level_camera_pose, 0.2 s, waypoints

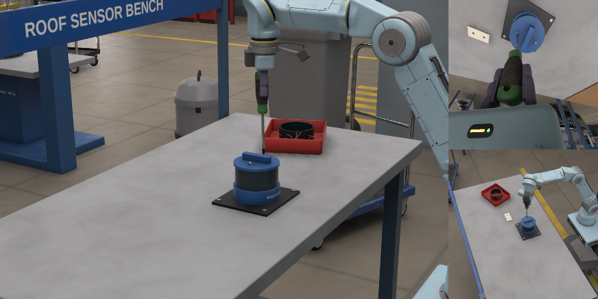R 85 415 1684, -1 100 0, 7 0 -100, 31. Camera 681, 0 31 95, 100 1 0
R521604671499600500507500400031

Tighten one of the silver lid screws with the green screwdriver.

R523603672499600500549500413000
